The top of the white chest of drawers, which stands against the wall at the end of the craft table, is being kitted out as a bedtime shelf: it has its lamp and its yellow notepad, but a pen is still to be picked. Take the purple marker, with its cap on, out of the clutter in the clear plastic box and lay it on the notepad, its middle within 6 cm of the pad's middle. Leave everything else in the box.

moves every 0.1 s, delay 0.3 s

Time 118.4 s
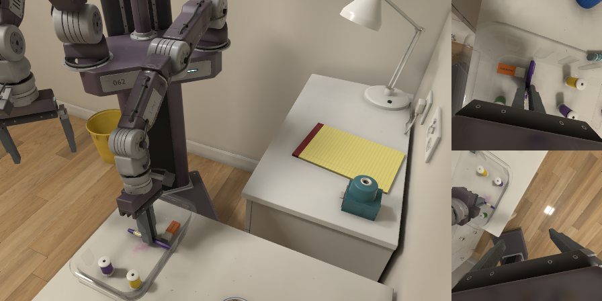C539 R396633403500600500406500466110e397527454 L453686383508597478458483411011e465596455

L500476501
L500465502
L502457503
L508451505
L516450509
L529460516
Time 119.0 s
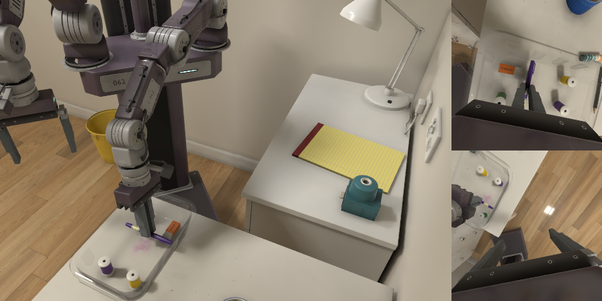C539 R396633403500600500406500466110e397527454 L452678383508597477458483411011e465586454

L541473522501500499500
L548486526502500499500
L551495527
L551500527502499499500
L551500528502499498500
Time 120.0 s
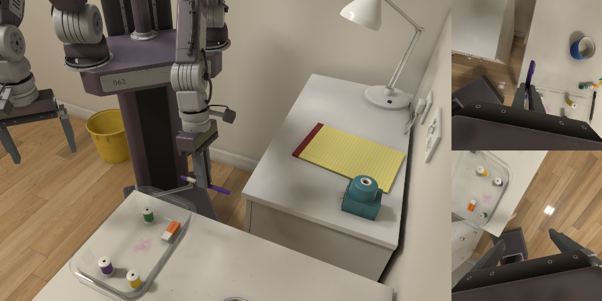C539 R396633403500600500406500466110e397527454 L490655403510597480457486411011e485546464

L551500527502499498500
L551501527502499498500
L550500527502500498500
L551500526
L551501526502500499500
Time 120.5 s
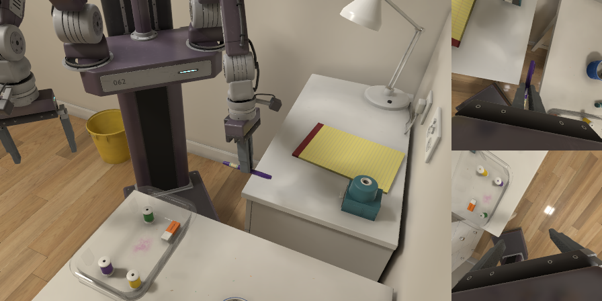C539 R396633403500600500406500466110e397527454 L517656417511598483457489410011e499541470

L551501527502500499500
L551500527502500498500
L551500527502499498500
L551500526502499498500
L551501527502500498500
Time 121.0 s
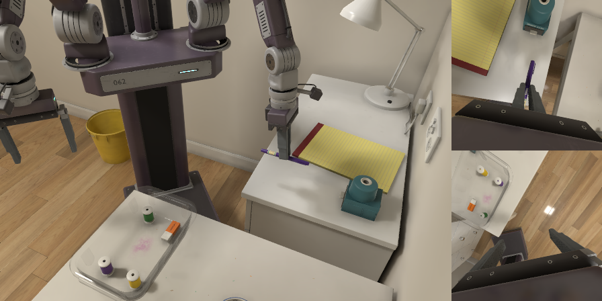C539 R396633403500600500406500466110e397527454 L547656432512598486457492410011e517541478

L551501527502500499500
L550502526502500499500
L550505526502500498500
L549512525502500498500
L546519524502499498500
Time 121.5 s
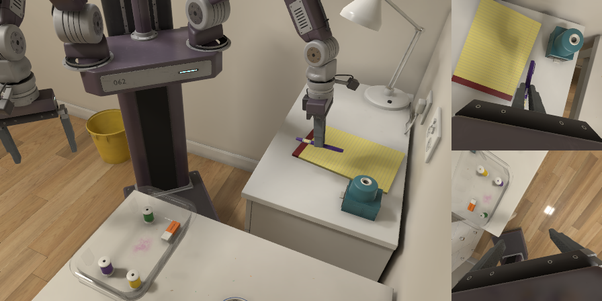C539 R396633403500600500406500466110e397527454 L571657445513598488457495410011e528545484

L536525519
L526529514501500498500
L515527508
L507523504
L503516501
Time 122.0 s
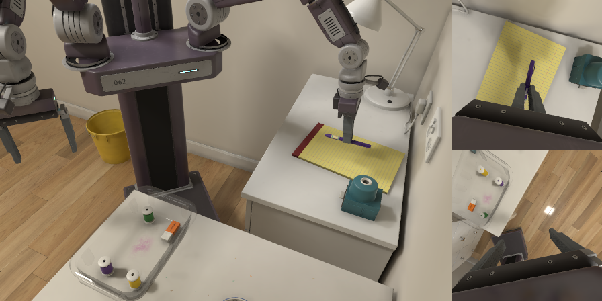C539 R396633403500600500406500466110e397527454 L595665458515599491458498409011e542558489

L501510501
L500505500
L499501500
hold
hold
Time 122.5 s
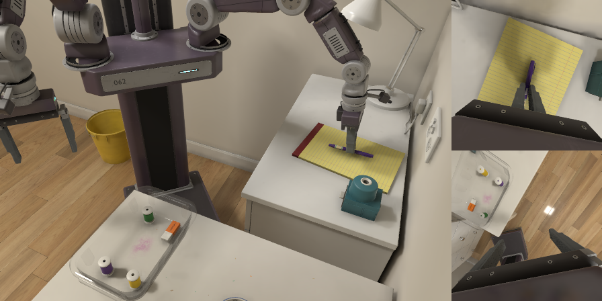C539 R396633403500600500406500466110e397527454 L599676460516598492457499410011e546567489

hold
hold
hold
L498498500
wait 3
L499501501
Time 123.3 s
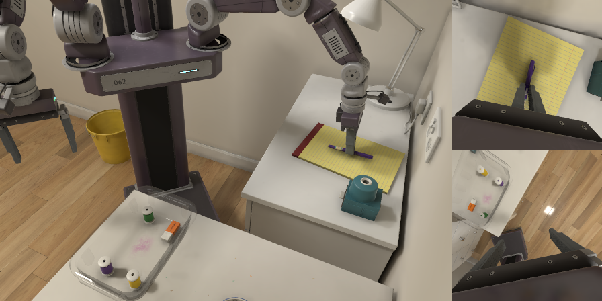C539 R396633403500600500406500466110e397527454 L599677460516598492457500410011e546568489

L499503501500500500529
hold
hold
hold
hold
L499492501
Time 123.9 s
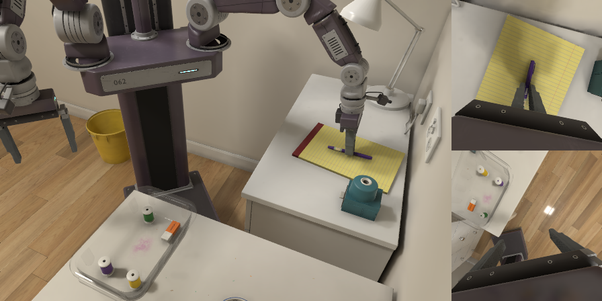C539 R396633403500600500406500466110e397527454 L599677460516598492457500410039e546568489

L500482501500500500510
L500471500
L499464500500500500510
L498458501
L498456501500500500510
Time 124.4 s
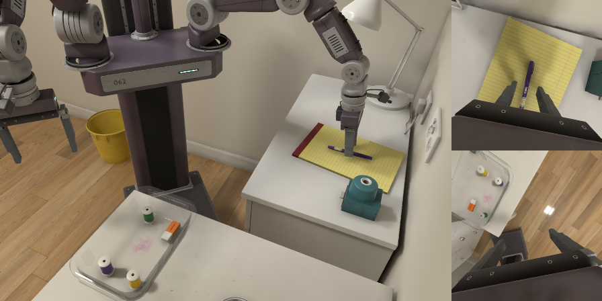C539 R396633403500600500406500466110e397527454 L599674460516598492457500410050e546566489

L499462501
L499472501
L500485501
hold
hold
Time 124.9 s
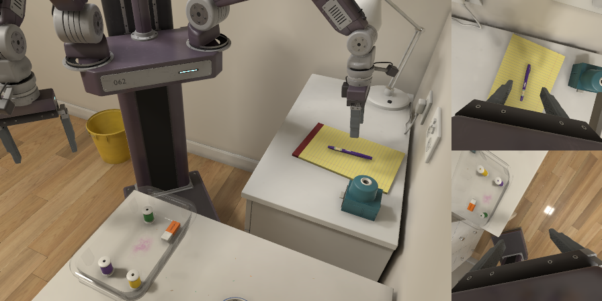C539 R396633403500600500406500466110e397527454 L599654460517598492457500410070e541553492

hold
hold
hold
L499499500
hold
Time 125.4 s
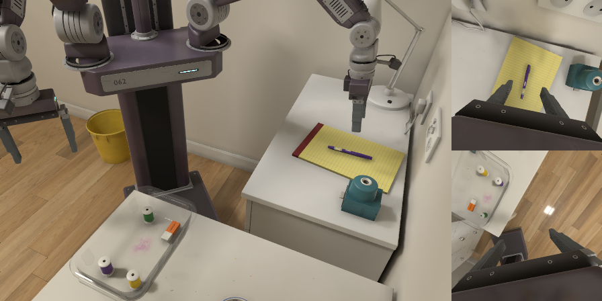C539 R396633403500600500406500466110e397527454 L599650460516598492457500410070e540551493

hold
hold
hold
hold
hold
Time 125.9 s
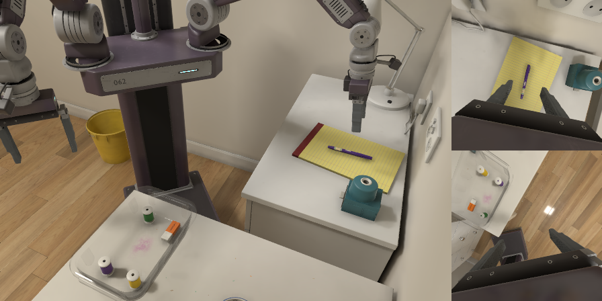C539 R396633403500600500406500466110e397527454 L599650460516598492457500410070e540551493

done
